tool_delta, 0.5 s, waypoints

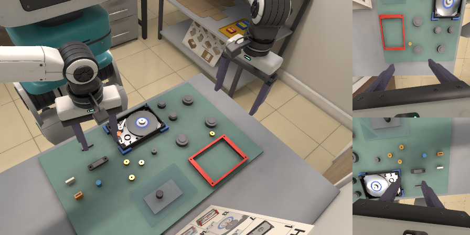R -152 565 360, 0 100 0, -91 0 -41, 66. L 211 497 479, 0 100 0, -71 0 70, 112. Base. Camera 634, 7 78 62, 100 -9 0

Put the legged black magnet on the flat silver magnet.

R519524514499500472500 L500500500 B500500500
